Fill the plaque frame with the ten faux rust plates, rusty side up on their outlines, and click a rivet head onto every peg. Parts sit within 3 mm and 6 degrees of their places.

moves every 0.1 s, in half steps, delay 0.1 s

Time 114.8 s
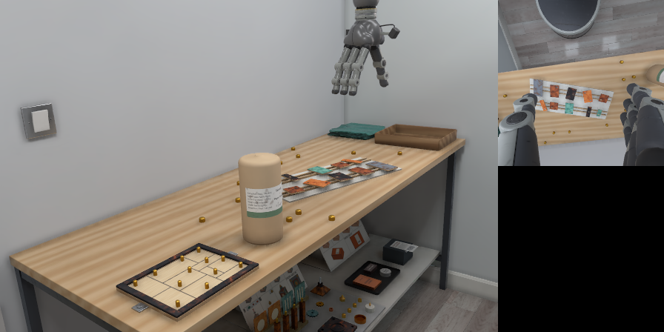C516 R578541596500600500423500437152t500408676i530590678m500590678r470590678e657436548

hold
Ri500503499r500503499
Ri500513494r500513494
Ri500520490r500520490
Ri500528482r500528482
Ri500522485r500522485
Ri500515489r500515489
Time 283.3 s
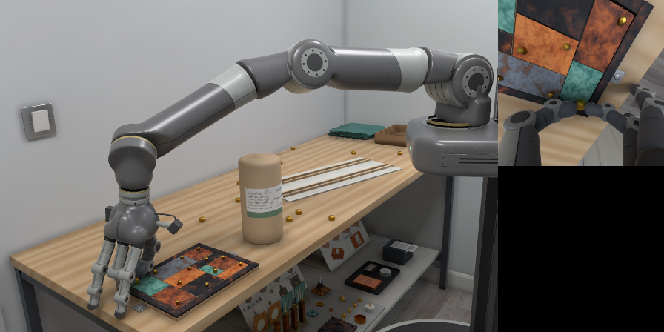C516 R431621472489599499466495406011t500481656i530595676m500516659r470595676e525521509

R499494502t500496500m500503500
R500492500t500497500
Ri500510495m500503501r500510495
Rt500499501i500516491r500519490
Rt500499501i500517490m500502501r500520488
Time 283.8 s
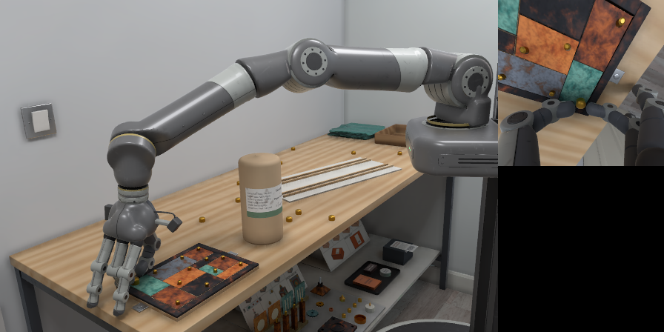C516 R431620472489599499466495406017t500478656i530601673m500519659r470599674e525520509

R499498502i500515490r500516489
R499488502t500499501i500512491r500511491
R501474502i500510493r500509492
R506458514500502500500i500507494r500506495
R511452534t500501500r500504497
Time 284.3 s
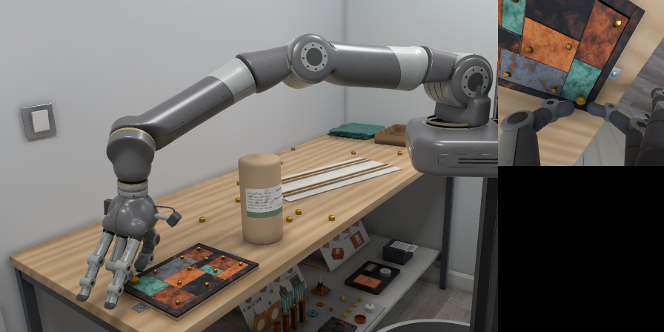C516 R432616473489599499465495406020t500477658i530622659m500520660r470621659e526518509

R520456568499504498500i500502498m500499500
R531468598499506498500
R536480616499508498500
R538492623499508496500
R538500623499508496500
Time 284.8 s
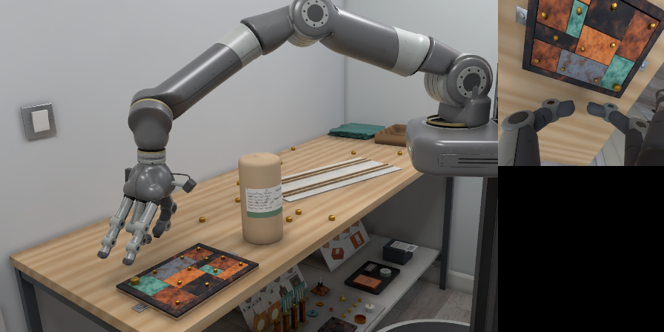C516 R440607500490600499460495409018t500478658i530625656m500519660r470625657e530493528

R538500623501510498500
R538500623501510498500
R539500621499508496500
R538500623499508496500
R539500621501508498500
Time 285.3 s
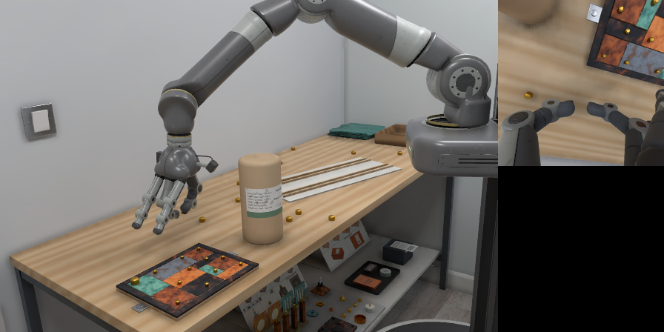C516 R449607531492600499453495412018t500478658i530625656m500519660r470624657e535484543

R539500619501508498500
R541500620501508496500
R541500621501508496500
R545500621499508498500
R546500619499508498500
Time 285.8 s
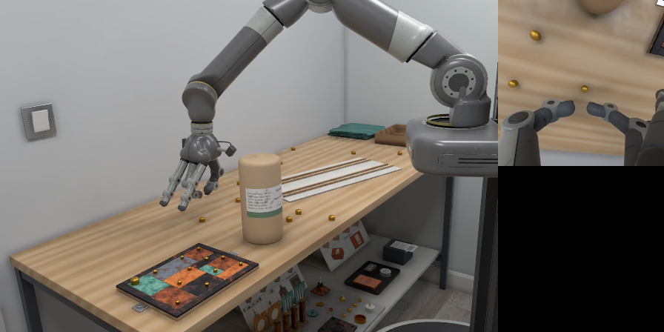C516 R461607564493600499447496416018t500478658i530625656m500519660r470624657e542478560

R546500619501510498500
R546500619501510498500
R548500617501508498500
R550500618501508496500
R553500616501508496500
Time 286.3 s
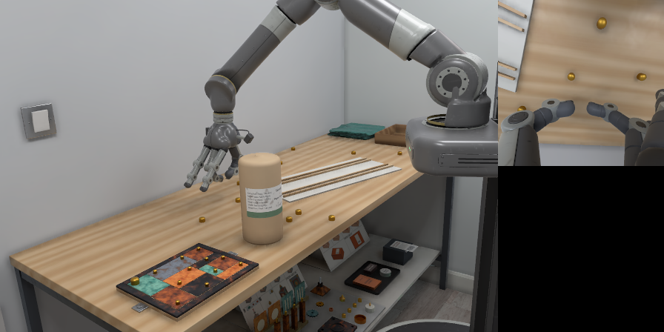C516 R474607597495600499440496420018t500478658i530625656m500519660r470624657e551477575

R553502616501508498500
R553500616501508498500
R555500615501508498500
R556500613501508498500
R557500614501510498500
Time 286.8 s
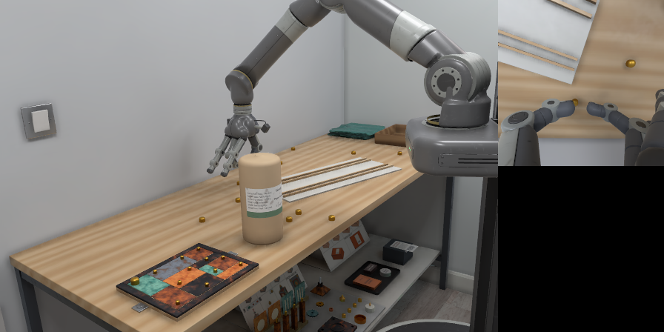C516 R489607629497600500434498425018t500478658i530625656m500519660r470624657e559479589

R556500613501510498500
R556500613501508498500
R557500614501508498500
R557500614501508498500
R558502612501508498500
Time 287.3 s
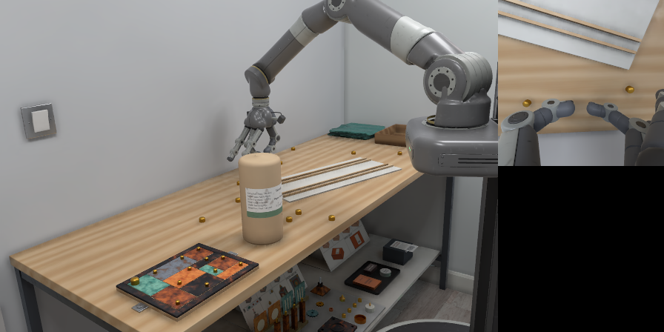C516 R505607661499600499428499431018t500478658i530625656m500519660r470624657e567486602

R553508606501508498500
R550516597502508499500
R540528580
R529540560502504501500
R517544534
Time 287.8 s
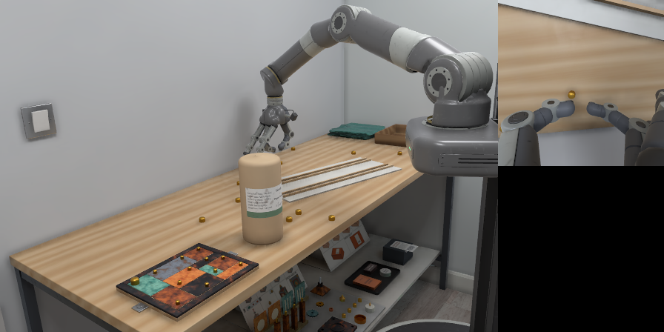C516 R518612687500600500424499435018t500478658i530625656m500519660r470624657e572501614

R506538514
R501520502
hold
hold
hold
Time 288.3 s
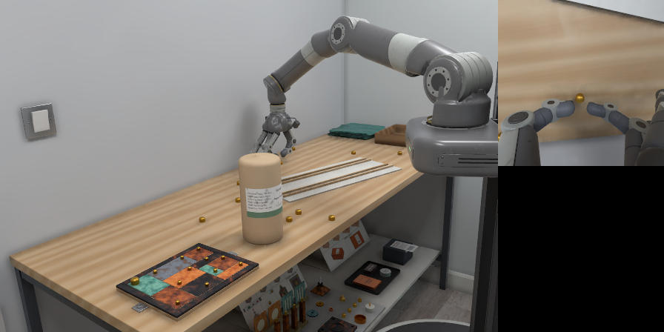C516 R520619690500600500423500436018t500478658i530625656m500519660r470624657e572508617

hold
hold
hold
R501498498
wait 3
R500510500
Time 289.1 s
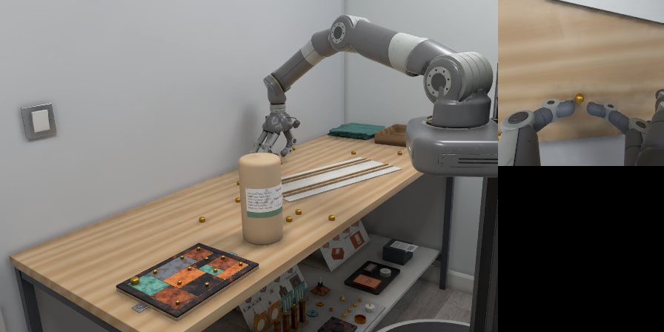C516 R520618690500600500423500436018t500478658i530625656m500519660r470624657e572508616

R500518500499502498500
R500522500
R500520500t500504500m500497500
R502514501m500496500
R500506500t500504500m500496500
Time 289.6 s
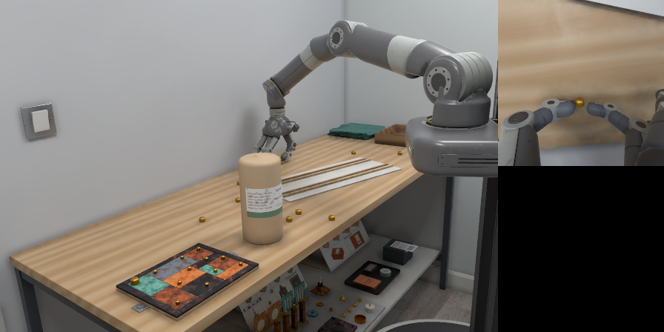C516 R520623690501600499423500437017t500478658i530625656m500519660r470624657e571512617

Rt500504500m500496500
Rm500496500
Rt500500501m500499500
Rt500499499i500497502m500499499r500499501
Ri500495504r500497502
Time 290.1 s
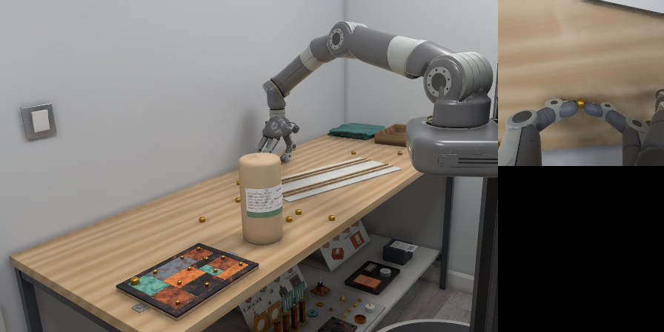C516 R520623690501600500423500437009t500482658i530625656m500515660r470624657e571512617

Rt500501499m500498499r500496503
R500494500r500497503
R500482500i500497503r500495504
R498462493500502500500r500495504
R493440481500506500500i500497503r500497503
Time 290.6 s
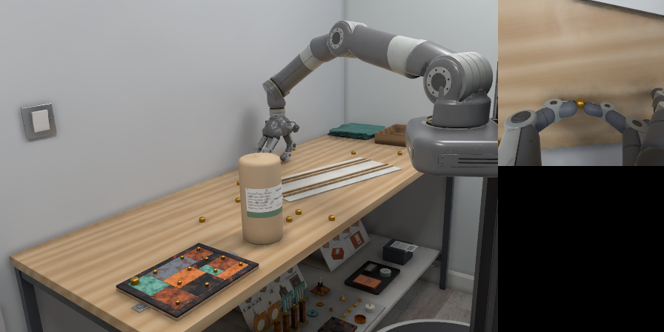C516 R520622690501600500423500437010t500482658i530620661m500515659r470620661e571511617

R479430457500514500500i500497503r500498501
R463436425500524500500i500497502
R451452401500532500500
R446468389500536500500i500501499e478432446
R445480385500536500500i500500499
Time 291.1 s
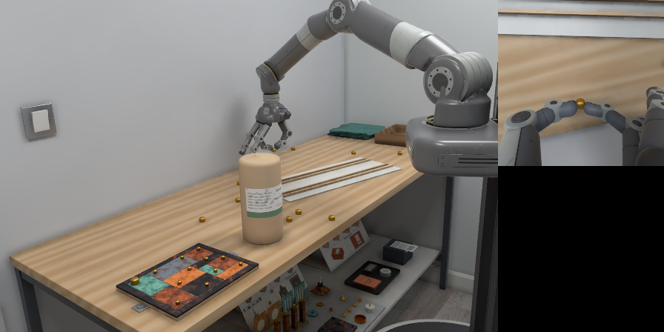C516 R512606674500600500413500452009t500482658i530615665m500515660r470615664e569492607

R444486382498536499500
R444486382498538499500
R443486384500538500500
R443486384500538500500
R443486384498538499500
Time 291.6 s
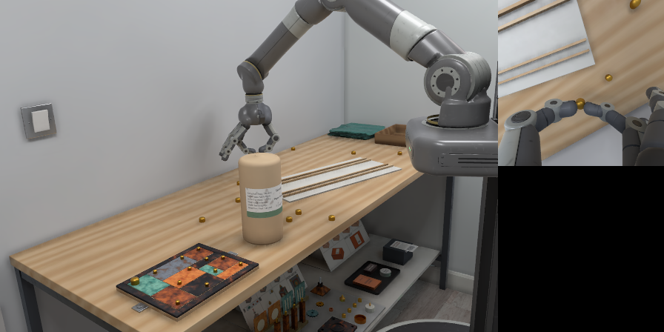C516 R497602642500600500401500485009t500482658i530615664m500515660r470616664e561478590

R443486384498538499500
R445486385498538499500
R444486382500536500500
R446486383500536500500
R446488383500538500500
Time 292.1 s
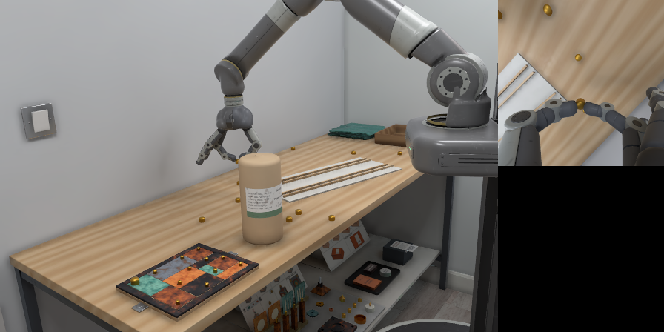C516 R481598610500600500402500522009t500482658i530615664m500515660r470616664e552472571

R450490382500538500500
R455492379500538500500
R462494375500538500500
R469498375500538500500
R475502375500538500500
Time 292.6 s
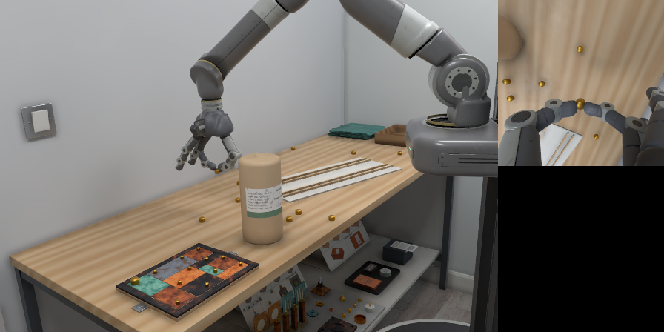C516 R468595576500600500417500556009t500482658i530615664m500515660r470616664e546471552

R484506373499538502500
R492510371499538502500
R503514372498538499500
R515518373498536499500
R524522376500536500500
